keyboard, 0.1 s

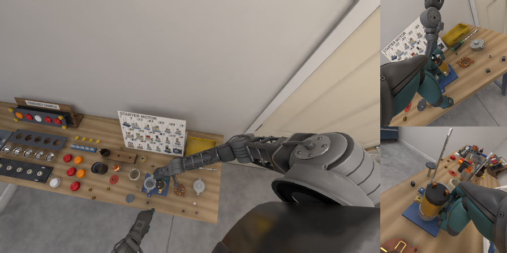R -170 960 95, 0 99 -16, -100 0 3, 1, tips 18 35 106, 18 57 108, 7 44 67, -10 41 59. L -196 854 -102, 0 100 0, -24 0 -97, 36, tips 15 -12 124, 16 -82 126, 6 -43 74, -10 -40 66. Base. Camera 1027, 0 90 43, 100 0 0

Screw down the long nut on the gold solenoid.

R> z4 thumb 0 -3 1 index 0 3 1 middle 0 0 1
